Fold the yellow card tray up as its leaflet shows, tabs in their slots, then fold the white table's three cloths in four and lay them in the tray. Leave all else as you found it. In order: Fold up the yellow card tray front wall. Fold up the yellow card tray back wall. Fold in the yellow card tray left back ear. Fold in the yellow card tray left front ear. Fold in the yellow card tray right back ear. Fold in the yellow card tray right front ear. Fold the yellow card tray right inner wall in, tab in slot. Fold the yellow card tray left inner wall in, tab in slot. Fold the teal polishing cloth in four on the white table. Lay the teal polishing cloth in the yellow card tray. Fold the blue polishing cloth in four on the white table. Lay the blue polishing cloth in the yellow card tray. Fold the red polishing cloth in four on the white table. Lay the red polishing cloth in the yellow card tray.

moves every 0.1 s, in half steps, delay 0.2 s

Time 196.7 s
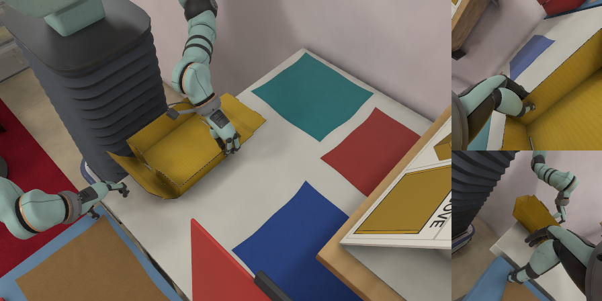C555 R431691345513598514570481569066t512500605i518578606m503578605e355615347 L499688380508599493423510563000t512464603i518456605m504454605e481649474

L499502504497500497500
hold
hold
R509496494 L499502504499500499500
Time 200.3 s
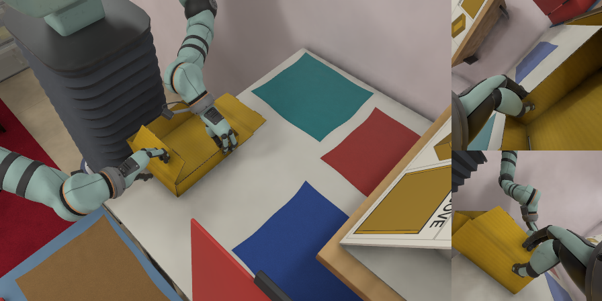C555 R459678362537585538561447559037t513514604i518563605m504565605e368624351 L498688381516597485425522562000t512464603i518456605m502454605e481651477

R507508510497500503500i500501500m500499500
R507508510t500505500i500498500m500499500
R507508510497500503500t501512498i500492499m500497499
R506510509t500500501i500501500m500500501 Li497528482m502516490
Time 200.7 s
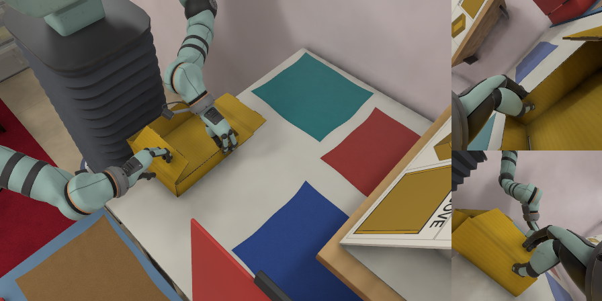C555 R460679363537585538561447559036t513515604i518563605m504563605e369625351 L498688381516597485425522562000t512464603i518456605m502454605e481651478

R503510506497500503500t500497501i500502501
R501512504t500494501i500503501m500502501
R503512506497500503500t500497500
Rt500499500
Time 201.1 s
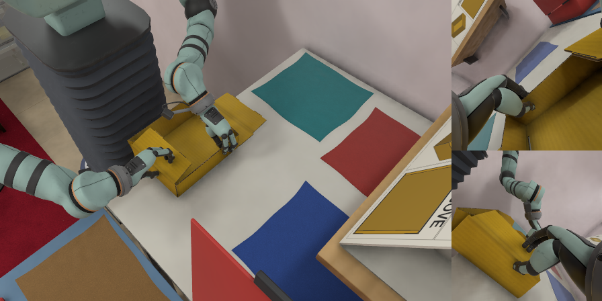C555 R461681364536586537561448560033t513517605i518563605m503562605e370625352 L498688381516597485425522562000t512464603i518456605m503454605e481651477

Rm500502501
hold
Lt507468480
Ri500499500m500502502
R501506504496500504500
R503508503491500508500t500501500
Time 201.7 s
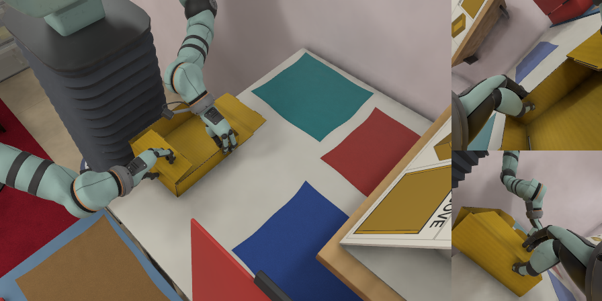C555 R461682364536586536562449560035t513515605i518563606m503562604e371626352 L498688381516597485425522562000t513464603i518456605m504454605e481651477

R503510503490500510500
R501510504490500510500m500501502 L500506503
R501510504490500510500
R501510504491498511500t500502500i500499500m500500501
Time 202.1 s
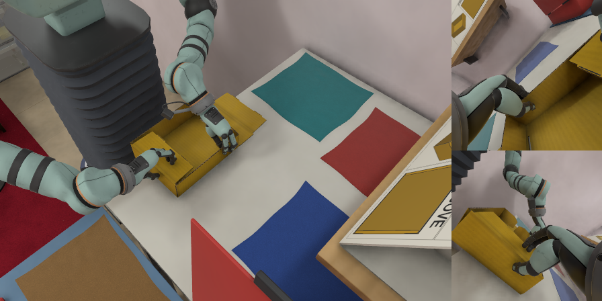C555 R462683364532589532564455562034t513516605i518563606m504563605e371624351 L498688381516597485425522562000t513464603i518456605m504454605e481651477

R500512503491498511500t500501500m500499501
R500512503491500511500
Rm500498501
L500506503
